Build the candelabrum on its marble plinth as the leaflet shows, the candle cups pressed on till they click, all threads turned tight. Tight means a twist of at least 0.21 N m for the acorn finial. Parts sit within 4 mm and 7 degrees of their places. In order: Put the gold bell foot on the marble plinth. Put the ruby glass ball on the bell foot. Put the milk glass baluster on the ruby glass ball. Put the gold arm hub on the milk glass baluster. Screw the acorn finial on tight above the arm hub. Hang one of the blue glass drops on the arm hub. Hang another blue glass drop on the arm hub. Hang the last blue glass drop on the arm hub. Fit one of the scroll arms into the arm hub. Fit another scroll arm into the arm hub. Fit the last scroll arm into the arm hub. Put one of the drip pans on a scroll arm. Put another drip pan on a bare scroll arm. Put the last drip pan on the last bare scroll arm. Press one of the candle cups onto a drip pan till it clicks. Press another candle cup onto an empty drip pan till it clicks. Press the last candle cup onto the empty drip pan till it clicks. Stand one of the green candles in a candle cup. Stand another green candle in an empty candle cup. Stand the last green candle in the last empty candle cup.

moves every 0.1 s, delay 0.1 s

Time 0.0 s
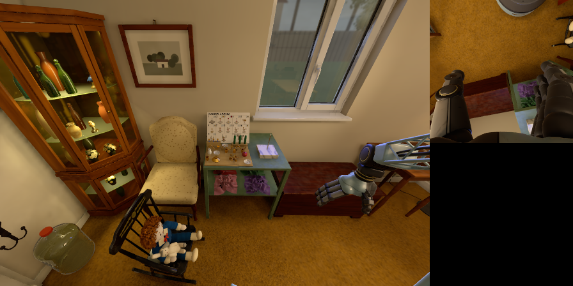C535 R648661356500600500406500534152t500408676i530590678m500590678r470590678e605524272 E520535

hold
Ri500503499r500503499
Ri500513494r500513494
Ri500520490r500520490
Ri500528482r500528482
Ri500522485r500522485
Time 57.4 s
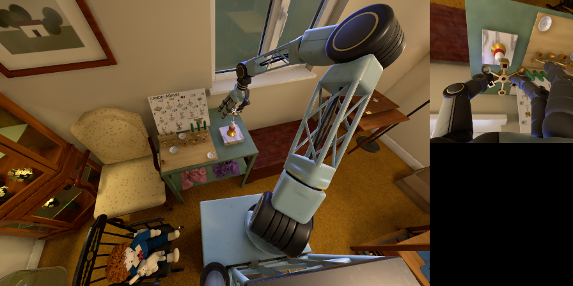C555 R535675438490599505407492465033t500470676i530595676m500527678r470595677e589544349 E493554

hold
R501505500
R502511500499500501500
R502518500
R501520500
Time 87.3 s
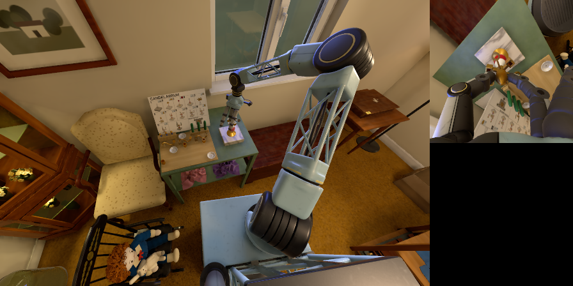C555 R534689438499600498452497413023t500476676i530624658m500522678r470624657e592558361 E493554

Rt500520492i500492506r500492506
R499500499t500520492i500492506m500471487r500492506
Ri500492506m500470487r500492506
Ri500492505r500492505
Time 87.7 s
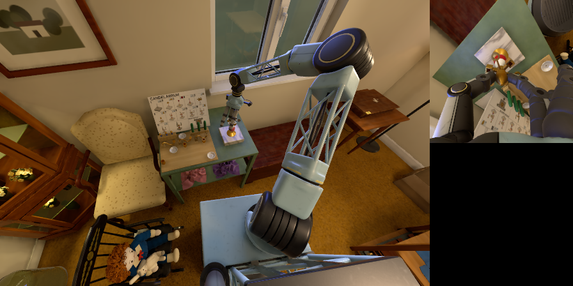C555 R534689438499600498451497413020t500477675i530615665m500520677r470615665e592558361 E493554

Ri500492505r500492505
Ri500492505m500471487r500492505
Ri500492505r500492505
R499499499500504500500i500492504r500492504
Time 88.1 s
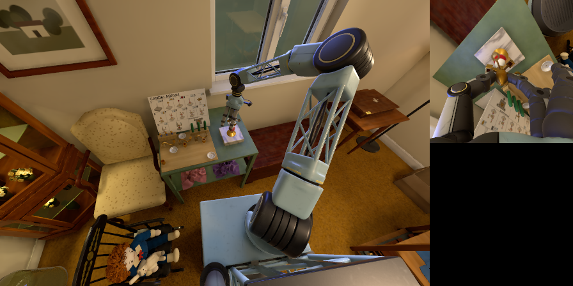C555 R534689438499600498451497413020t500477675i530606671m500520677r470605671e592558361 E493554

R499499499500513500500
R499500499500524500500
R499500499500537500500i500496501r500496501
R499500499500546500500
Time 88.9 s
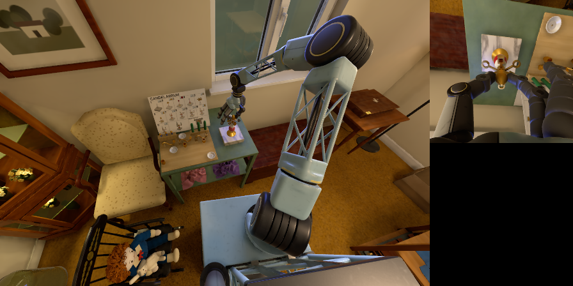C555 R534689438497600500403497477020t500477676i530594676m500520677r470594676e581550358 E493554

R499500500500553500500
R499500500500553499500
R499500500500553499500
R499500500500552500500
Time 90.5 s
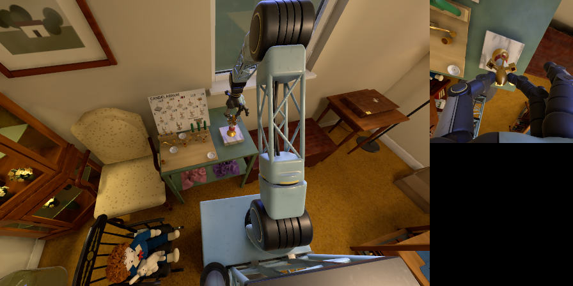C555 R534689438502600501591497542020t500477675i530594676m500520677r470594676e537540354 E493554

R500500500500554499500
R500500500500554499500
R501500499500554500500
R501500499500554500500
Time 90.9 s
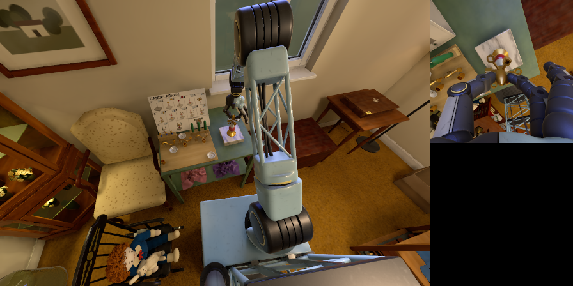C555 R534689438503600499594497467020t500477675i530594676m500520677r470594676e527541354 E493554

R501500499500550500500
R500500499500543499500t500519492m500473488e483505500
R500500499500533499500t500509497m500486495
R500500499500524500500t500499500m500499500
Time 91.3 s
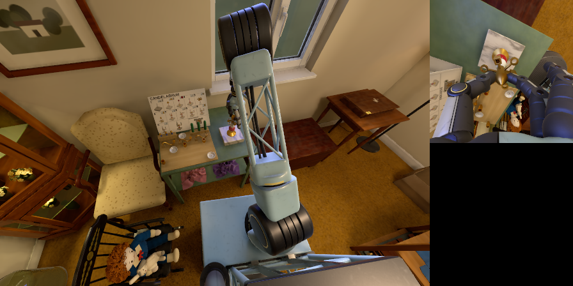C555 R534689438501600498551498414020t500477675i530594676m500520677r470594676e519544354 E493554

R500500499500514500500m500501500
hold
R500500500t500500499m500501500
Rt500499500i500504498m500501500r500504498
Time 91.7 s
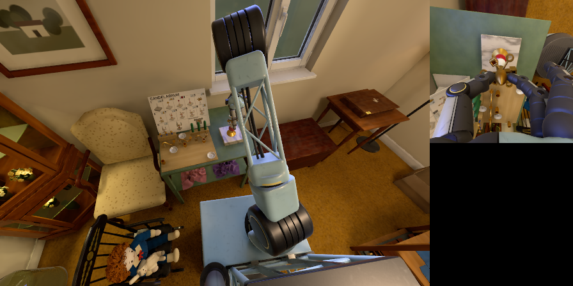C555 R534689438501600498530497405024t500475676i530594676m500522678r470594676e516544354 E493554

Rt500497500m500504500
Rt500497500m500503500
hold
R500500500500494500500i500510495r500510495
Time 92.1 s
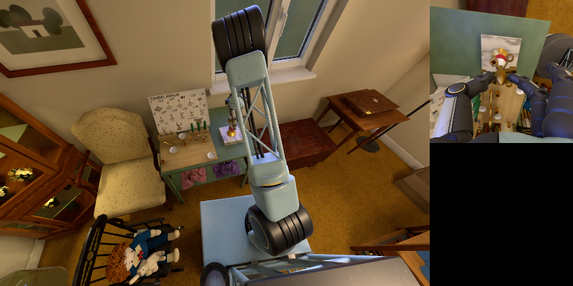C555 R534689438501600498530497405030t500472676i530598674m500525678r470597674e516544354 E493554

R500500500500486500500i500514492m500501500r500514492
R501500500500473500500i500520488r500520488
R501500500500461500500i500517489r500513491
R501499500500452500500i500513491r500510493
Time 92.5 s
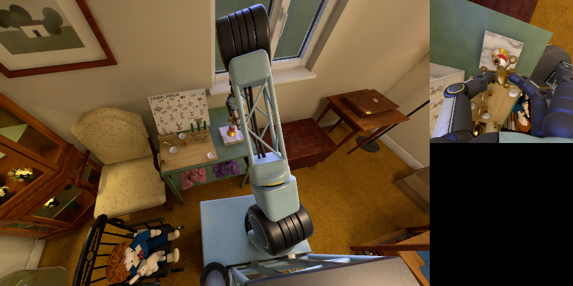C555 R534689438502600498554497416031t500471676i530614665m500526678r470614665e518544354 E493554

R500499500500448500500i500506495r500508494
R499499500500446500500i500503497
R500500499499446501500
R500500500499446501500i500504496r500501499
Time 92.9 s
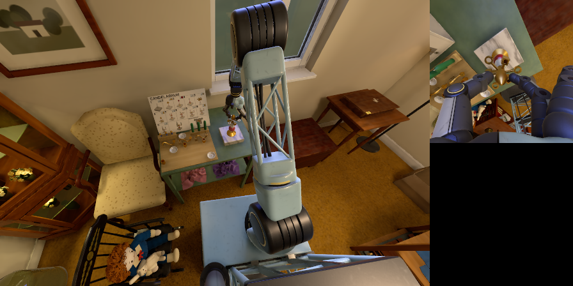C555 R534689438503600500596497474031t500471676i530622660m500526678r470624657e526541354 E493554

R501500500500446501500
R500499500501446500500e529496500
R500499499500447500500r500502498
R500499500500448501500
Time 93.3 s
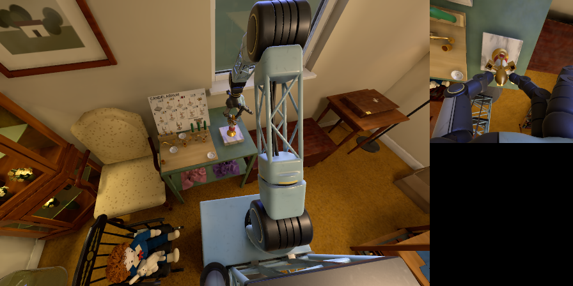C555 R534689438503600502588496548031t500471676i530622660m500526678r470623659e537540354 E493554

R500500500499448501500
R500500500500448501500
R500500499500448501500
R500500499500448501500
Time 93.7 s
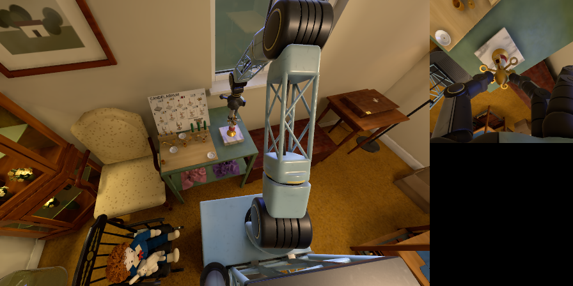C555 R534689438501600503533497594032t500471676i530622660m500526678r470623659e548539355 E493554

R501500500500448500500
R500500500500449500500
R500500500500449500500e531508504
R500500500500448501500
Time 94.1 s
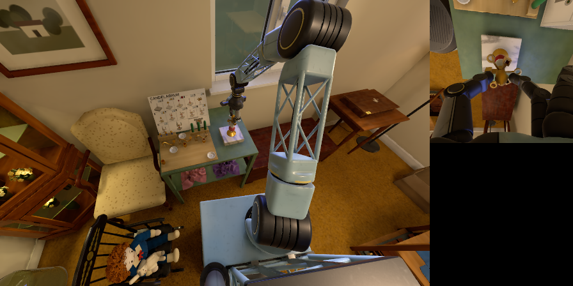C555 R533689438499600503462497592032t500471676i530622660m500526678r470623659e559541355 E493554

R501500500500448501500
R500500500499448500500
R499500500500448500500
R500501500500448500500
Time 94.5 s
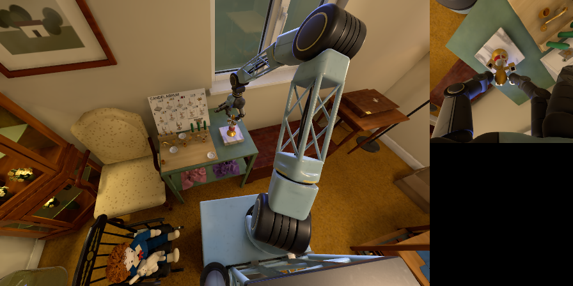C555 R533689438498600501410498543032t500471676i530622660m500526678r470623659e571544357 E493554

R501500500500449501500
R500500500500449501500
R500500501500449500500e527517505
R500500500500449500500
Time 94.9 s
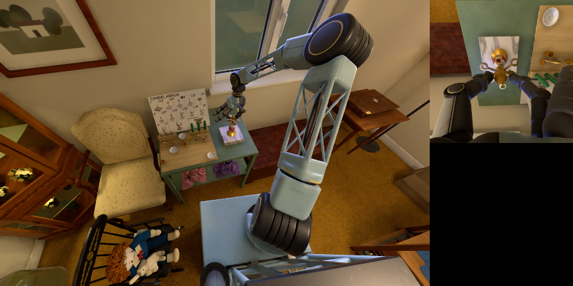C555 R533689438497600499404497472032t500471676i530622660m500526678r470623659e581550358 E493554

R500500500500453500500
R500500500500458500500i500503497r500502498
R500500500500468500500t500504500m500496500
R500500500500477500500t500505500m500495500
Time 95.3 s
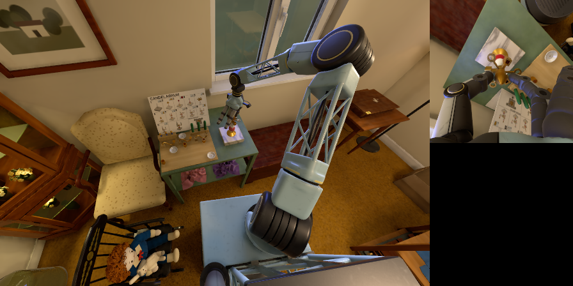C555 R534689438498600498440497420031t500471676i530622660m500526678r470623659e590556360 E493554

R500500500500487500500
Rt500501500m500495500
Rt500501500m500498500
Rt500509497i500501499m500486495r500500499
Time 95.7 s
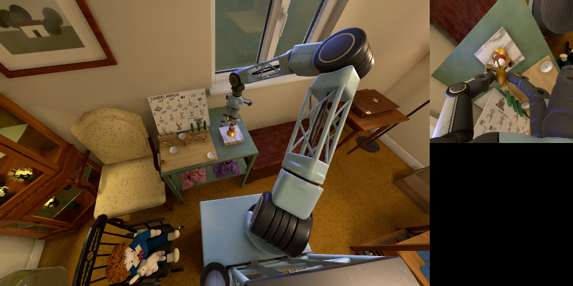C555 R534689438499600498453497412024t500474676i530621660m500522678r470622659e592558361 E493554

Rt500518494i500498502m500475489r500497503
R499500500500503500500t500522491i500494505m500468485r500493506
R499499499500511500500i500493506r500493506
R499499499500522500500t500521491i500492506m500468485r500492506
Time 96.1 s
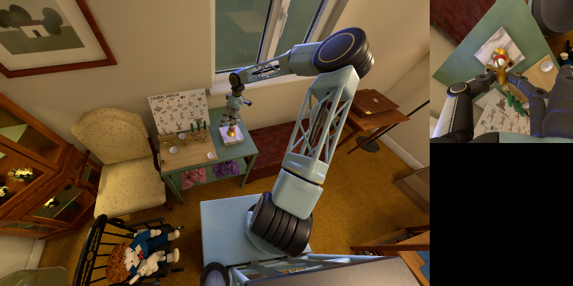C555 R534689438499600498451497413020t500476675i530617664m500520677r470617664e592558361 E493554

R500499499500535500500i500493505m500469485r500493505
R500499499500544500500i500495504r500495503e485488497
R500499499500548500500i500496503m500469486r500496503
R499499499500550500500t500521492i500498501r500496502
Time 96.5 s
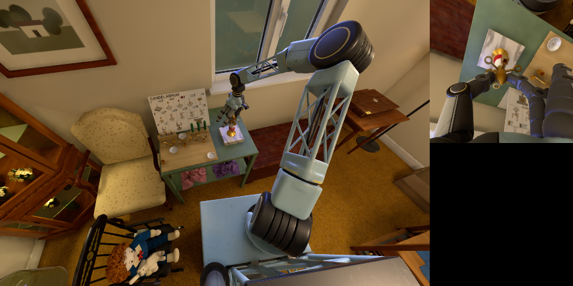C555 R534689438498600499415497448020t500477675i530610669m500520677r470609670e587554359 E493554

R499499499500551500500r500496503
R499499499500552500500r500499500
R499500499500552500500i500497502m500470486
R499500499499553500500t500520492i500495503
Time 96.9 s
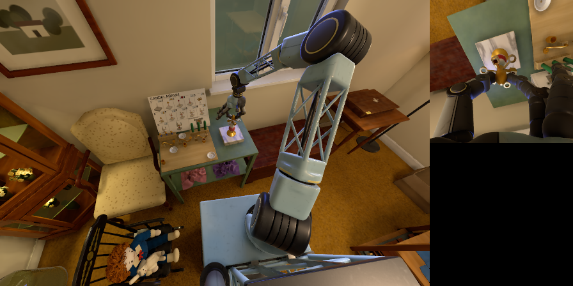C555 R534689438497600501401497516020t500477675i530608670m500520677r470603673e578548358 E493554

R499499499499553500500
R499499499500552499500i500498501e473490496
R499500499500552499500i500499500m500471486
R499500499500552500500
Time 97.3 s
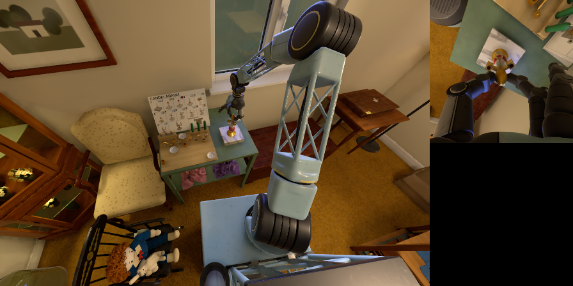C555 R534689438498600502438497578020t500476675i530603673m500520677r470602674e567543356 E493554

R499500499500553500500i500498501
R499500499500553499500i500496502m500470486
R499500500500553499500
R499499500500552500500
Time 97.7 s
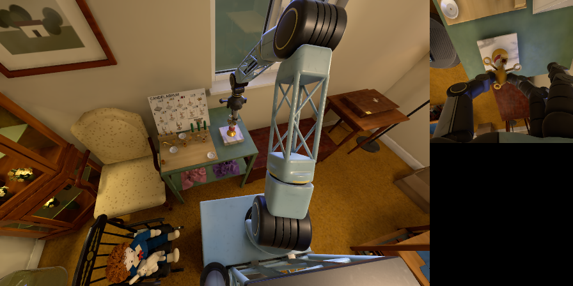C555 R534689438500600503507497600020t500477675i530600674m500520677r470602674e555540355 E493554

R500499500500552500500i500497501
R500500500500552499500
R499500500500553499500
R499500500500552499500i500498501e475501499
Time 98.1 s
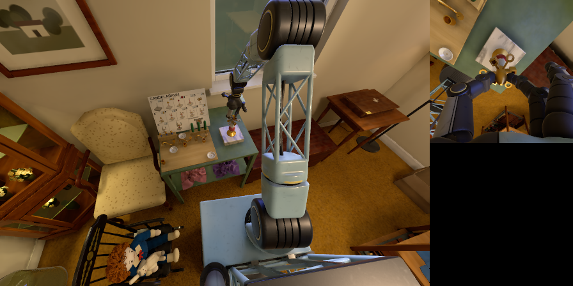C555 R534689438502600502571497570020t500477675i530596676m500520677r470602674e544539354 E493554

R500500500500552500500
R500500500500553500500
R500500500500555500500
R500499500500555499500
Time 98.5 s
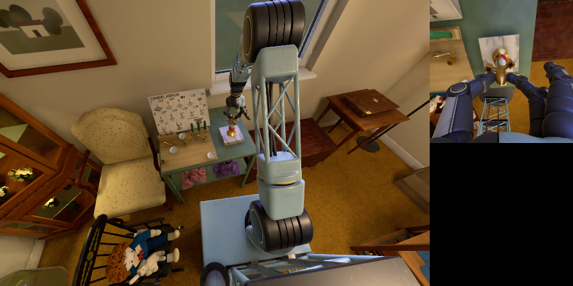C555 R534689438503600500600497503020t500477675i530595676m500520677r470602674e534540354 E493554

R500499500500555499500
R500500500500554500500
R500500500500552500500
R500499500500546500500
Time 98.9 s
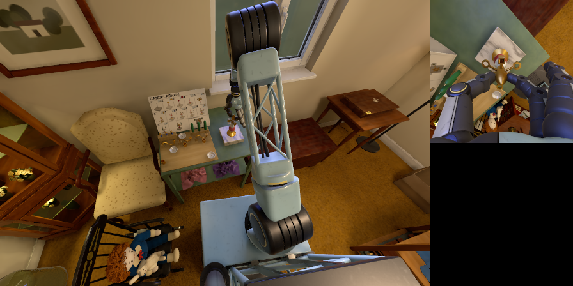C555 R534689438502600498574498433020t500477675i530595676m500520677r470602674e523542354 E493554

R500499500500538499500t500513495m500480492r500504498
R500499500500527500500t500503499m500495499r500501499
R501499500500518500500t500499500m500501500r500501500e496502501
Rr500499501
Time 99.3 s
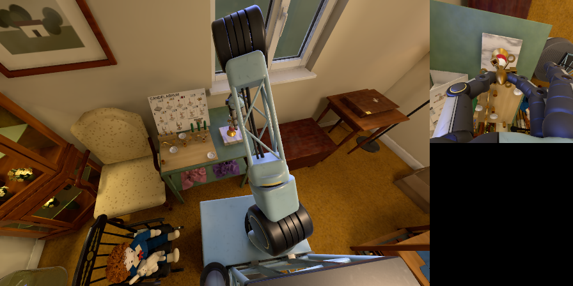C555 R534689438501600497534497406022t500476676i530595676m500521678r470603674e516544354 E493554

Rt500499500r500496503
R500500500500500500500m500500499r500497502
Rt500497500i500505497m500504500r500504498
Rt500496500
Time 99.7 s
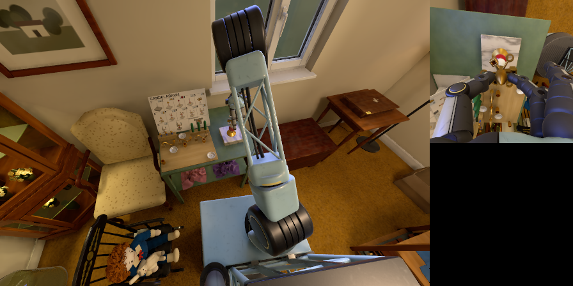C555 R534689438501600497529497404025t500474676i530595676m500523678r470600675e516545354 E493554

Ri500505498
R500500499500493500500t500499500i500512493r500509494
R500500499500484500500i500516490r500515490
R500500500500471500500i500516489r500511492
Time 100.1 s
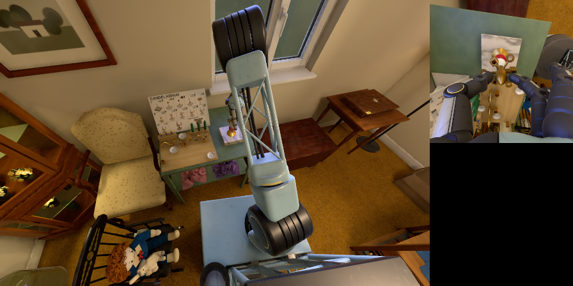C555 R534689438501600497535497406032t500471676i530605671m500526678r470607671e516544354 E493554

R500500500500460500500i500515489r500513489
R501500500500452500500r500510492
R500499499500448500500i500507495
R500499500500446500500i500504497
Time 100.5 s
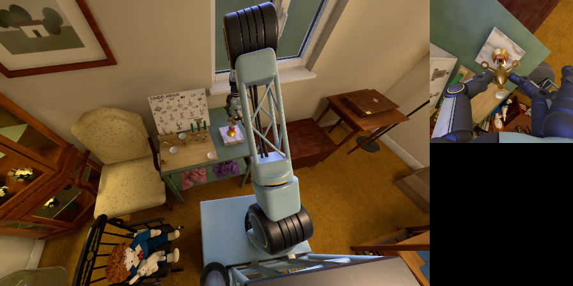C555 R534689438503600498580497440032t500471676i530621659m500526678r470622659e522543354 E493554

R500500500500445500500r500501499
R501500500500445501500e529495501
R500500500500446501500i500501499
R500499500500447501500
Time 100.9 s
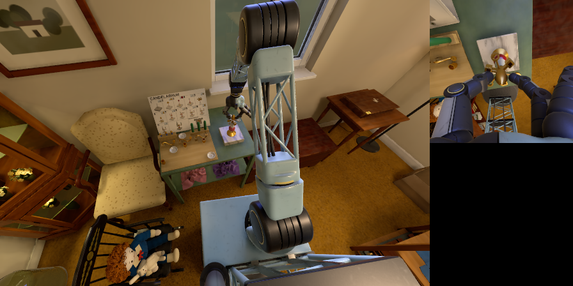C555 R534689438503600501599497513032t500471676i530623659m500526678r470624658e532540354 E493554

R499500500500447500500
R500499500500448500500
R500500499500448501500e531500502
R501500499499448501500
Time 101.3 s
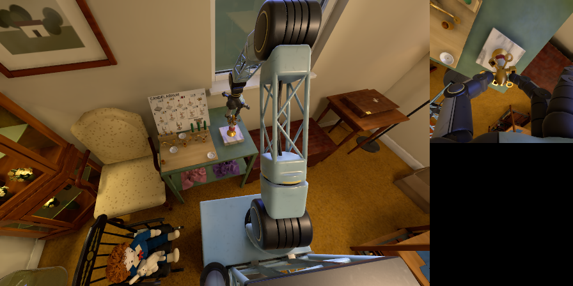C555 R534689438502600503564496577032t500471676i530623659m500526678r470624657e542539354 E493554

R501500500500448501500
R500500500500449500500
R500500499500449500500
R500500500500448500500
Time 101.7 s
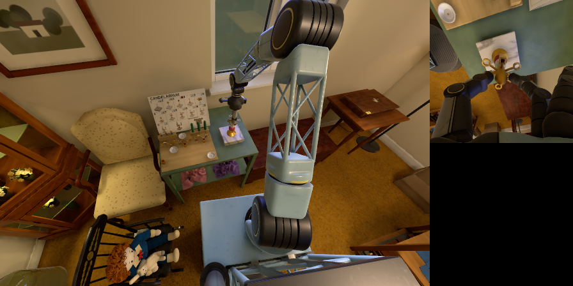C555 R534689438500600503497497600032t500471676i530623659m500526678r470624657e553540355 E493554

R500500501500448501500e534508503
R500499500499448501500
R501500500499448500500
R500500500500448500500
